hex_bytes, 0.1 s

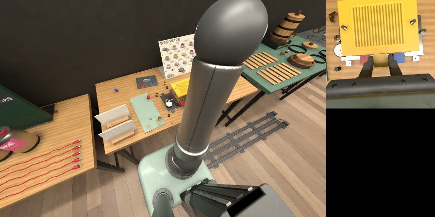R 192 554 488, -17 91 39, 91 0 42, 33. Base. Camera 676, 0 83 56, 100 0 0

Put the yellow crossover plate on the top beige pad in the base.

8018057F57FE7F47FFCEA800800800
